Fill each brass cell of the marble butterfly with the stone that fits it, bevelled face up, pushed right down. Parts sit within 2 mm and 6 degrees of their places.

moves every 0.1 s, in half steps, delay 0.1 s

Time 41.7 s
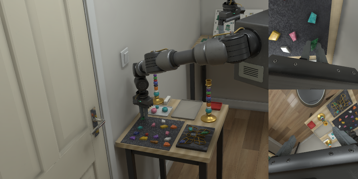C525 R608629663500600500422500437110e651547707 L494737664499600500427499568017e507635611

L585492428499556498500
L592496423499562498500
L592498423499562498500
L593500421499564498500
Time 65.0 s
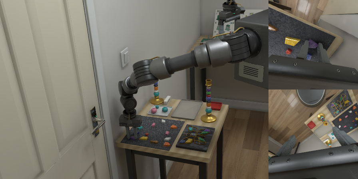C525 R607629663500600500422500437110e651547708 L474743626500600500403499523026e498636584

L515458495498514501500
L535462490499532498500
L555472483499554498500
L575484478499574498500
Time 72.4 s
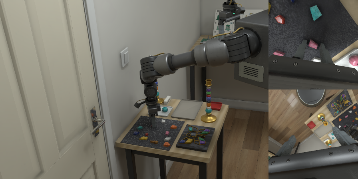C525 R608629663500600500422500437110e651547707 L504745656500600500493500600038e506640606

hold
hold
hold
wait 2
L500482500
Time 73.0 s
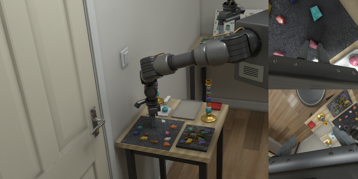C525 R608629663500600500422500437110e651547707 L503745656499600500493500600025e506640606

L502466499502502499500
L509460495502516499500
L519462487499532498500
L533472480497556499500
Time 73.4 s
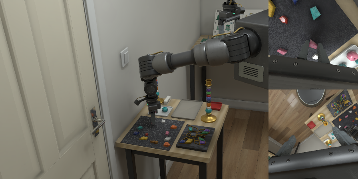C525 R608629663500600500422500437110e651547707 L505739655500600501501499600025e503635603

L546484475500578500500
L553494471500590500500
L557496469500598500500e494480494
L558498465500600500500e496480499
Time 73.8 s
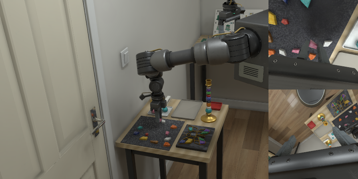C525 R608629663500600500422500437110e651547708 L515736649500600500556500583025e502631601

L558498467500600500500
L558500467497598499500
L558498467497600499500
L558500467500598500500
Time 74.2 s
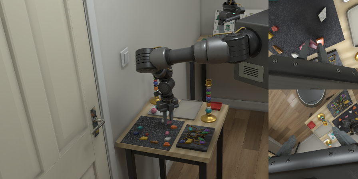C525 R608629663500600500422500437110e651547707 L528735641500600500599500514025e501628601

L558500467500600500500e503490514
L558500467499600498500e507504513
L558500467499600498500e506516504
L558500467500600500500e508518510
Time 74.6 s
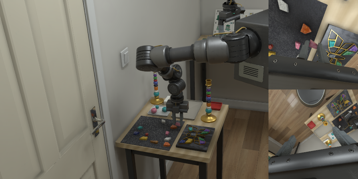C525 R608629663500600500422500437110e651547708 L539735635500600500588500452025e502629603

L558500467500600500500
L558500467500600500500e514526514
L558500467500598500500e514528514
L555506470500592500500e519528523
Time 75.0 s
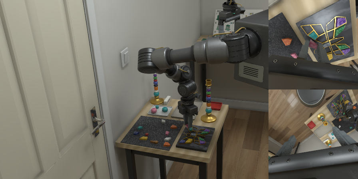C525 R608629663500600500422500437110e651547708 L552735628500600501532501405025e505634606

L548512473498584501500
L537516479498564501500
L524516485499544498500
L514512491499522498500
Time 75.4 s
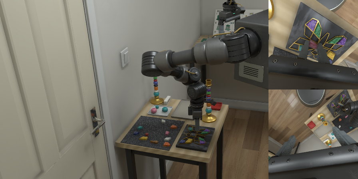C525 R608629663500600500422500437110e651547707 L561738623500600500477500403025e508639611

L504504499500506500500
hold
hold
L500506500
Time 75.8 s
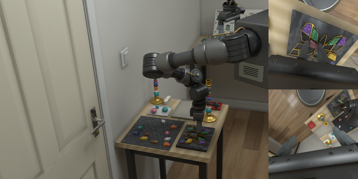C525 R608629663500600500422500437110e651547707 L562739622500600500471500404025e509640611

L500512500
L500512500
L500510500
L500510500
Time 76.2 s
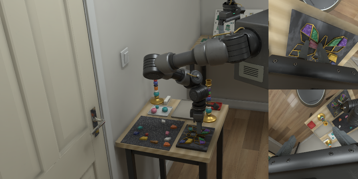C525 R608629663500600500422500437110e651547707 L562741622500600500471500404025e509641610

L500510500
L500506500
hold
hold
